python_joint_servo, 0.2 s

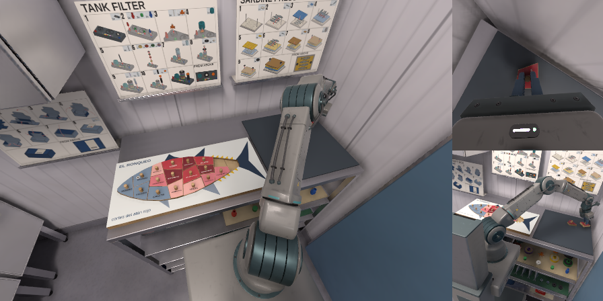R joints 32 57 -27 61 25 46 -3, 582 -532 54, 22 -30 -93, -81 -58 0, 12. Torso joints 532. Base. Head -17 49. Camera -1 127 641, 63 -19 -75, -29 -96 0
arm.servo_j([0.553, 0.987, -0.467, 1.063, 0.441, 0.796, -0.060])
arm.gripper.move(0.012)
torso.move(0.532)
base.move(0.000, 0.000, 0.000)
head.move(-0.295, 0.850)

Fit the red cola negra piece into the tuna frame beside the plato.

arm.servo_j([0.523, 0.935, -0.487, 1.104, 0.428, 0.812, -0.032])
arm.gripper.move(0.000)
